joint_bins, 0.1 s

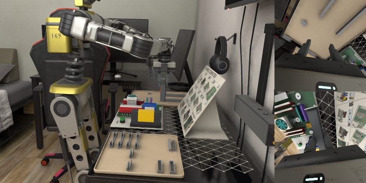R joints 74 9 -85 82 74 -91 -17, 441 17 940, 0 0 -100, 100 -1 0, 25. L joints 90 76 -112 105 -96 69 -122, 382 392 911, 0 0 -100, 47 -88 0, 62. Torso joints 478. Base. Camera 392 -1267 1228, -6 97 -25, 100 7 2

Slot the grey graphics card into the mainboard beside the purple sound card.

126 120 125 121 126 131 130 0 128 128 128 128 128 128 128 144 128 128 128 128
